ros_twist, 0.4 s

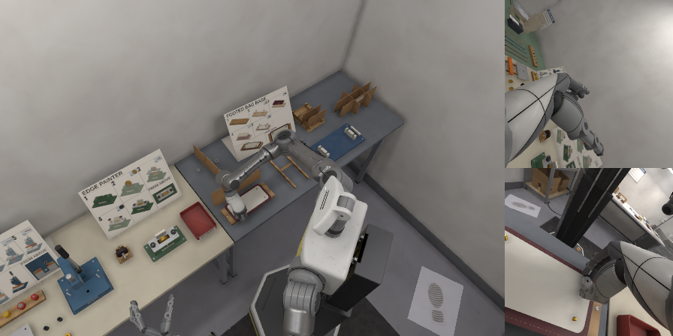R 474 -154 45, 2 1 -100, -85 52 -1, 25, tips 15 30 134, 26 71 135, 7 71 135, -11 43 71. L 508 452 488, 57 -81 17, -82 -57 2, 104, tips 9 10 133, 25 -112 135, 7 -113 135, -11 -113 131. Base. Camera 146 596 1735, 19 -51 -84, -91 -41 4

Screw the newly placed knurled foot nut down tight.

right_twist: {linear: {x: 0.001, y: 0.002, z: 0.002}, angular: {x: -0.01, y: 0.00, z: 1.84}}
right_gripper: {position: 0.025}
right_thumb: {thumb_x: 0.000, thumb_y: 0.000, thumb_z: 0.000}
right_index: {index_x: 0.000, index_y: 0.000, index_z: 0.000}
right_middle: {middle_x: 0.000, middle_y: 0.000, middle_z: 0.000}
right_ring: {ring_x: 0.000, ring_y: 0.000, ring_z: 0.000}
left_twist: {linear: {x: 0.000, y: 0.002, z: -0.001}, angular: {x: 0.00, y: 0.00, z: 0.00}}
left_gripper: {position: 0.104}
left_thumb: {thumb_x: 0.000, thumb_y: 0.000, thumb_z: 0.000}
left_index: {index_x: 0.000, index_y: 0.000, index_z: 0.000}
left_middle: {middle_x: 0.000, middle_y: 0.000, middle_z: 0.000}
left_ring: {ring_x: 0.000, ring_y: 0.000, ring_z: 0.000}
cmd_vel: {linear: {x: 0.000, y: 0.000}, angular: {z: 0.000}}
